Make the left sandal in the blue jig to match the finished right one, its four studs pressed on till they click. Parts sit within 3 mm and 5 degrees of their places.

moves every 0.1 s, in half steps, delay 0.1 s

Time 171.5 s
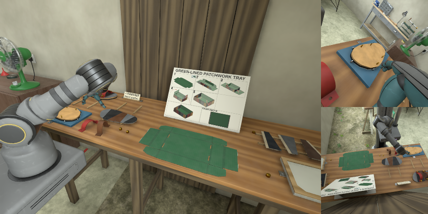C526 R411602454497600494402499522081t513471591i518608592m503609593e448535378

R589502491504408506500
R589502491504408506500
R587500490505408504500
R587500490506410502500
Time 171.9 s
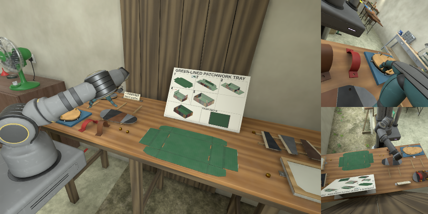C526 R425603453495600496404494474081t513471591i518608592m503609593e449545386

R585498492507410498500
R582500493505414498500
R573504494504420495500e458508548
R562512494504430495500e462496539
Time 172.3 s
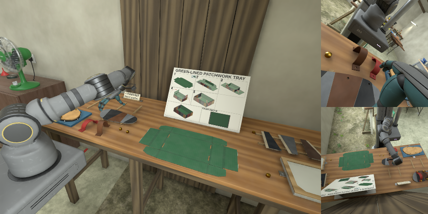C526 R439603451496600497430495429081t513471591i518608592m503609593e443551397

R549520495504446495500e470492527
R535526498504462495500e483500517
R522526500501478496500
R511522500
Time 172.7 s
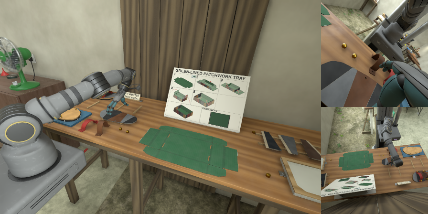C526 R446607451498600498449498414081t513471591i518608592m503609593e439551401

hold
hold
hold
hold
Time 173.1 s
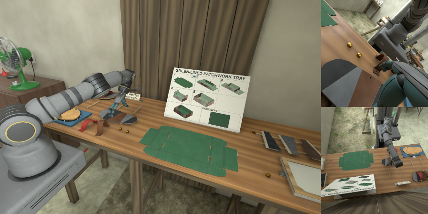C526 R446609451499600498451498413081t513471591i518608592m503609593e439552401

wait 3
R500500500
hold
hold
R498510499
R496522499
R496532499
R498536499
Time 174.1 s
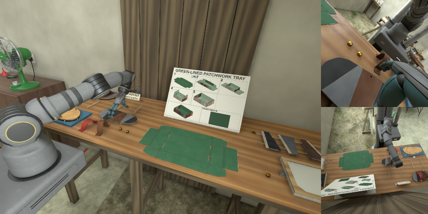C526 R446610451499600498450498413081t513471591i518608592m503609593e439552401

R500538500
R500536500
R500526500
hold
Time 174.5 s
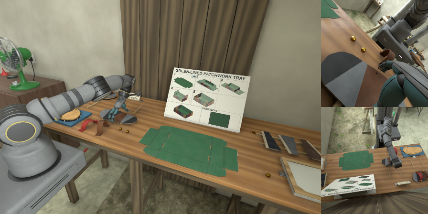C526 R446617451499600498451498413081t513471591i518608592m503609593e439555402

R500506500
hold
hold
hold
R503500499t500503502i500496503m500497502
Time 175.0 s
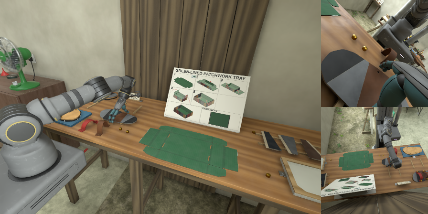C526 R446618451499600498451498413081t513471591i518608592m503609593e439556402

Rt500508506i500490507m500491506
Rt500512508i500487509m500488509
Ri500488508m500488508
R501498498t500505504i500494504m500499501
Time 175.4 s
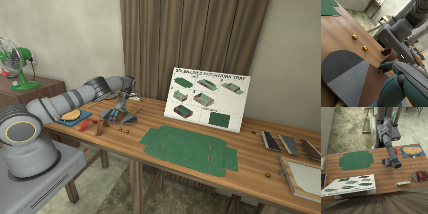C526 R446618451499600498451498413081t513478597i518598599m503600600e439556402

Rt500498499i500498500
Rt500501500i500495501m500499499
R500496500t500505501i500493502m500496500
R500486500t500507503
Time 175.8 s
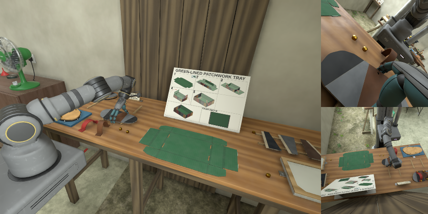C526 R446618451499600498451498413081t513477596i518596600m503600599e439555402

R500472500t500510505i500492504m500494503
R500452500t500508504m500494503
R498434499t500509504i499491504m500493503
R491430501500508500500t500511504i499491503m500493502
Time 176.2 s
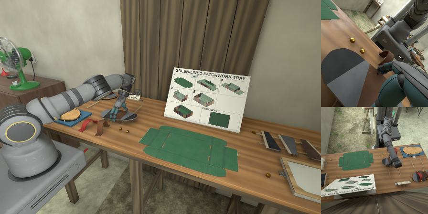C526 R446612451499600498450498413081t513480598i518595601m503597601e439553401

R482438502500518500500
R466458504497536501500
R451476505497550503500
R436490506495568502500
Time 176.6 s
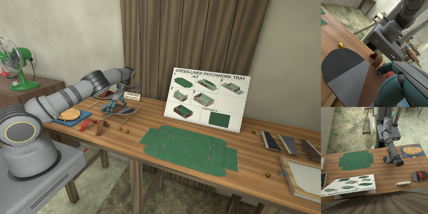C526 R442604451499600498438498421081t514481598i517595601m503597601e439548399

R424496508495580502500t498509503
R418498507493588502500e531470452
R414498508493590502500e529464447
R412498507494590500500e523456445
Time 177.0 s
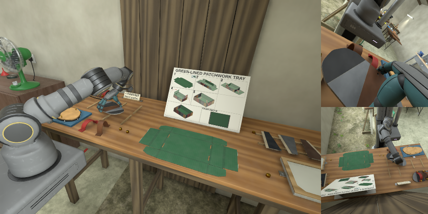C526 R431604452498600496414496449081t513481598i517595601m503597601e442545395

R411498509494590498500e515448444
R409498508493592495500
R411498509494594493500
R412498507495592492500
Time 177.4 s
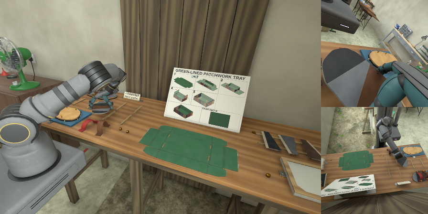C526 R417604454497600494400497495081t513481598i517595601m503597601e445538387

R412500507497592490500t497509503i501491503m501493502
R412500507497590490500
R412500507500588489500
R412500507501590487500
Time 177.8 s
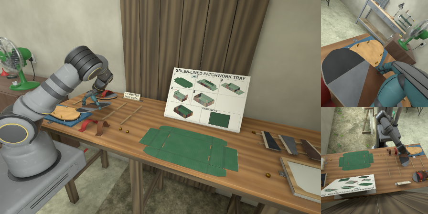C526 R402604455500600492412504548081t512481598i519595601m504598601e438523379

R412502507499590485500
R412502507500590483500t500509503i499491503m499492502
R414500508502588484500
R420496508505582487500e346448495
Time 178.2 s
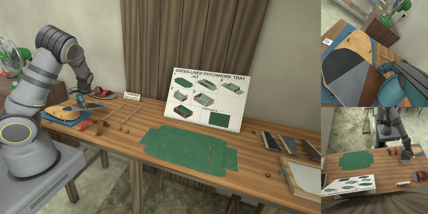C526 R388605455505599489445512583081t512481598i518595601m504598601e418510378

R426492508509574488500e362466490
R431492508510568491500e382482489
R431492508509564493500
R433492509511566494500
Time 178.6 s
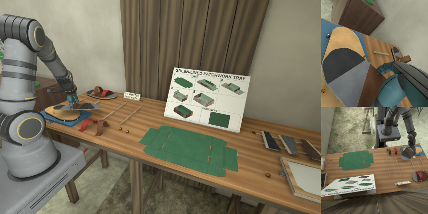C526 R377605456508599490480511597081t512481598i518595601m503597601e398505377

R433494509514570492500
R428494509515578493500
R424496509517578494500
R426498508519574496500
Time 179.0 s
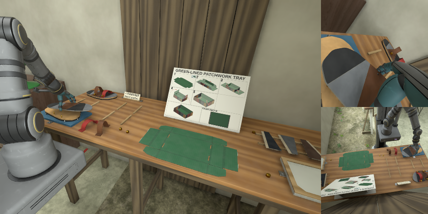C526 R368604457508599493514506599081t512481598i518595601m503597601e389506378

R438502506516562498500
R454506504513548501500
R470510501508532501500
R485510501
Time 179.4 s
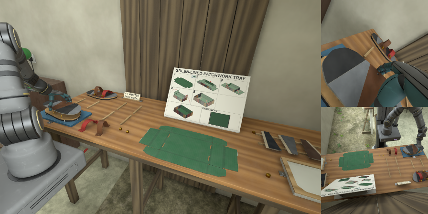C526 R358605458508600498545498589081t513481598i518595601m503597601e380510382

hold
hold
hold
hold
hold
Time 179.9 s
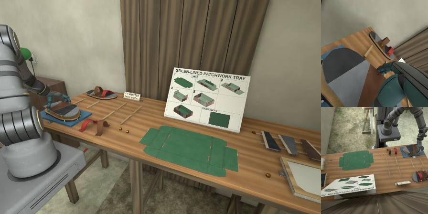C526 R357606459507600499549497587081t513481598i518595601m503597601e377511383

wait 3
R504500501497500497500
R504506501495500492500
R504510501494498489500
R504514501t500509503i499492503m501491502
R504514501496498494500
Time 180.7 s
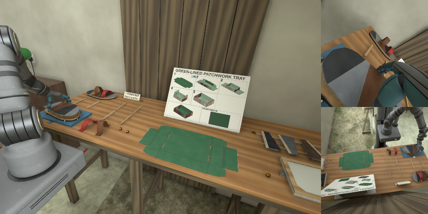C526 R357607459511599497549497587081t513481598i518595601m503597601e376512385

R502514501
R502514501
R502516501
R502514501
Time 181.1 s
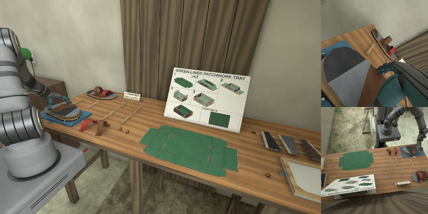C526 R357609459513599496548498588081t513481598i517595601m504597602e375513386

R503516499
R503516499
R503514499
hold
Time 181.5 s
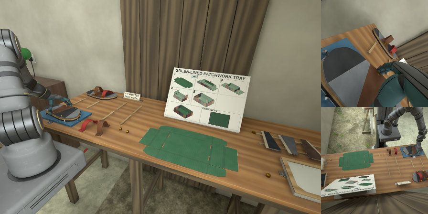C526 R357612459513599496548497588081t514481598i518595601m504597602e374515387

R502504501
hold
Rt498509503i500492503
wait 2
Rt501506502i500495502m500494501
R503498499t500501501i500499501m500499501
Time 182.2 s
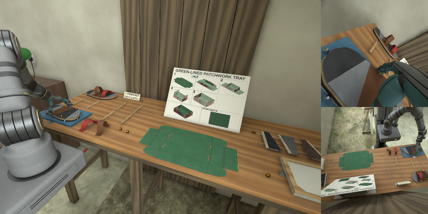C526 R357612459513599496548497588081t514480598i518597601m504598601e374515387

Rt500499500i500501500m500501500
R502494501t497499499i500501499m500501499
R502484501501500503500t500498498i500501498m500502498
R502470501t503497498i500502498m500502498
R503450499502500505500t498493495i500508494m500507494
R503432499502500507500t499493495i500510493m500508493
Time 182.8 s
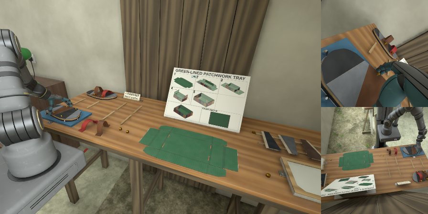C526 R357610459512599496548497588081t514477597i518598599m504601600e376513386

R503418499503500508500t499496496
R504414500503502508500t500498498i500504497
R504424500502502507500
R502442501
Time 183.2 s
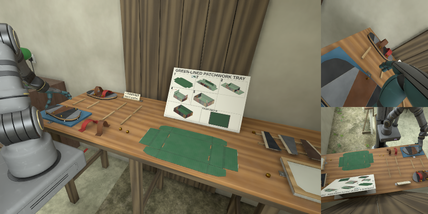C526 R357600459509600497548498587081t513472592i518607592m504608593e379510381

R502464501500500504500
hold
hold
hold
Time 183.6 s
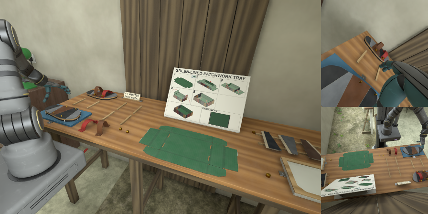C526 R357592459506600498549499587081t512471592i518607592m504608593e382507378

hold
Ri499499501m499499501
Rt500504503i498495504m499486505
Rt502509507i496489508m500451500
Rt502515510i496484510m501437482
Rt500515509i497486508m502446465
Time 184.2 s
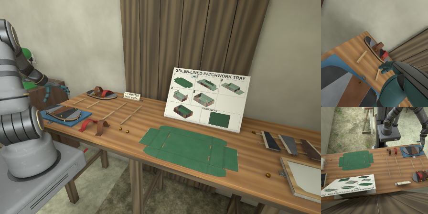C526 R357592459506600498549499587081t513476596i515601598m503578598e382507378

Rt500510505
hold
Rt500502501m500497494
Rt499501500m500499498
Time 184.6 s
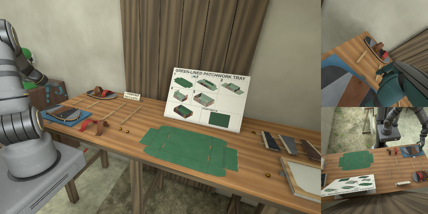C526 R357592459506600498549499587062t514489603i513590604m505538564e382507378

R507500498498498499500t499511502i499495502
R512504496496492499500t499516501i499489501
R523510490490482498500t500515501i500489501
R537520482482468497500t500511500i500489500
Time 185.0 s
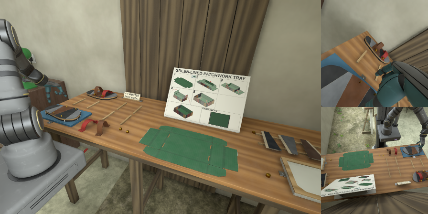C526 R358593458507600497547499588046t513500605i512581605m505537562e382507378

R556528472475454499500i500488500
R572536463467440502500i500498500
R585538457467430509500t501513499i501491500m500500499
R591536453471424515500t500502500i500498500m500499500
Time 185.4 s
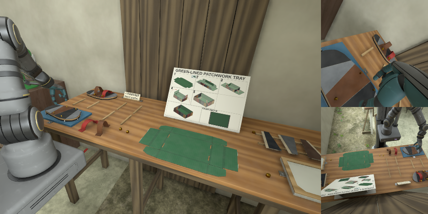C526 R365596455509599487529510595033t513508605i512571605m505537562e386506376

R591532453478424519500t500502500i500495500m500499500
R588522454487428523500t501511498i501486498m500500499
R585514455493432523500t500499500i500499500m500500499
R585508455502432524500t500498500m500501500
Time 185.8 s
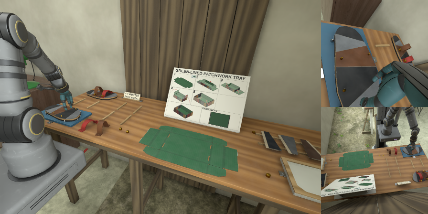C526 R380602446507597476484525595019t513517604i513561605m505536562e396503371

R585504455508430524500t499494501m500500501
R585500455514428525500
R589498452521424523500
R591496451526422521500
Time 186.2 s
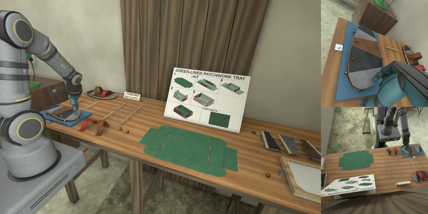C526 R391603440504598479452520586027t513512605i513567605m505536562e401503368

R584500453528426515500
R576502458526434510500
R558506466522448504500
R542510475515464501500
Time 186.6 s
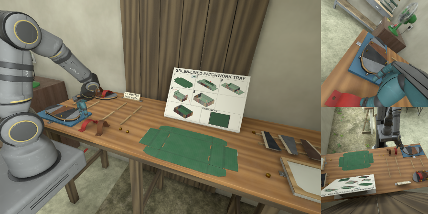C526 R405603432500600495420503559027t513512605i513567605m505536562e407503368

R525510486509478499500
hold
R505504498
hold
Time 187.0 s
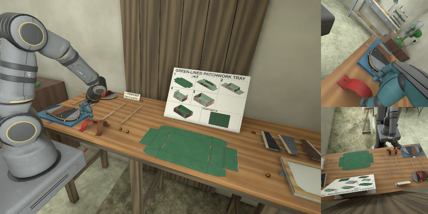C526 R409605430500600500413500549027t513512605i513567605m505536562e409504369

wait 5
R500500500
hold
hold
R499512502
R499524502
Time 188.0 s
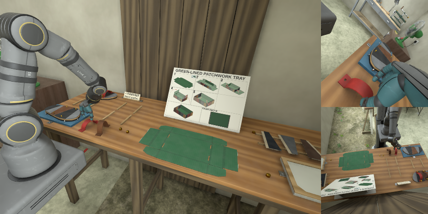C526 R409605430500600500413500549027t513512605i513567605m505536562e409504369

R499534502
R499538502
R499538502
R500536500
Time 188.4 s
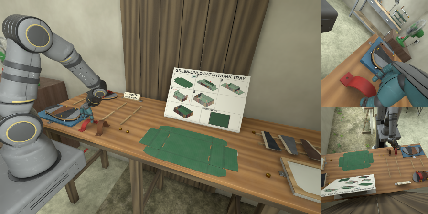C526 R409610430500600500413500549027t513512605i513567605m505536562e412506372

R500526500
hold
hold
hold
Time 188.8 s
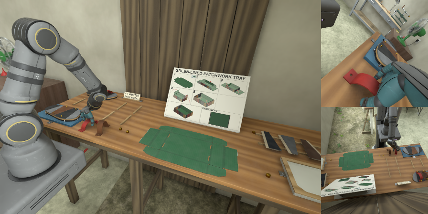C526 R409614430500600500413500549027t513512605i513567605m505536562e414507374

hold
Rt500504500i500497500
R502500501t500510500i500492500
Rt500513500i500488500
Rt500512500i500488500
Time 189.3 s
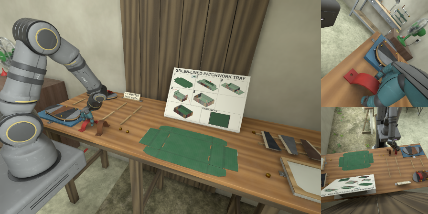C526 R409614430500600500413500549016t513520605i513560605m505536562e414507374

Rt500509500i500490500
Rt500504499i500495499m500500499
Rt500501500i500498500m500501500
Rt500501500i500498500
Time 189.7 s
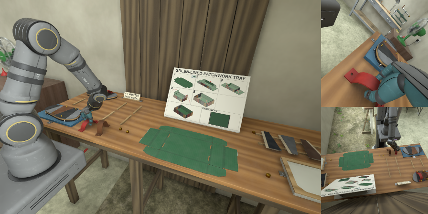C526 R409614430500600500413500549004t513527605i513551605m505536562e414507374

Rt500505499i501495499
Rt501509497i502490497m500500497
Rt501511496i502489496
Ri501492497
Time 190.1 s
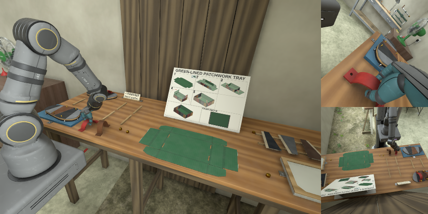C526 R409614430500600500413500549001t513530604i514548605m505537561e414507374

R503498499i501493498m500500497
R503490499
R502478501m500500497
R497458503
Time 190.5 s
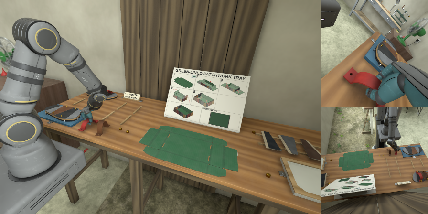C526 R409614430500600500413500549000t513531603i514548604m505537558e414507374

R489442506
R475438516500498500500m500500498
R455446528500496500500
R430464544500494500500
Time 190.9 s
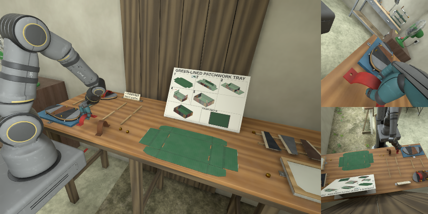C526 R406604432500600500412500548000t513531603i514548604m505537555e409504370

R405480558500492500500i501492497m500500498
R386492568499492502500
R378496573499490502500
R384500569501492503500
